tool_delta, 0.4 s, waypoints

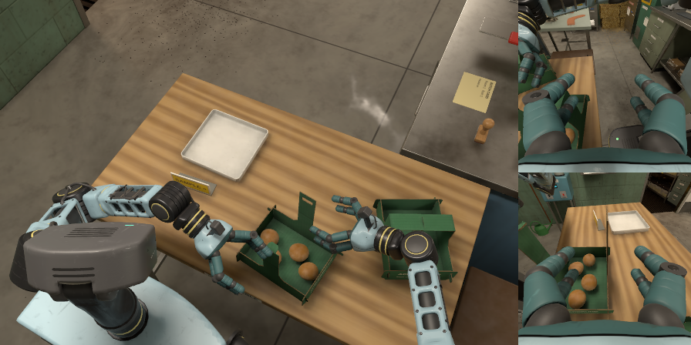R 129 974 480, -75 38 53, 58 0 81, 79, tips 19 -48 131, 19 48 131, -19 48 131, -19 -48 131. L -48 929 343, 75 38 -54, -59 0 -81, 80, tips 18 48 131, 19 -48 131, -19 -48 131, -19 48 131. Base. Camera 1159, -3 85 53, 100 3 0

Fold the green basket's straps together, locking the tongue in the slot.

R522577524498493500499t500499499i500500500m500500499r500500500 L470503509500493499501t500500500i500500500m500499500r500500500 B500500500
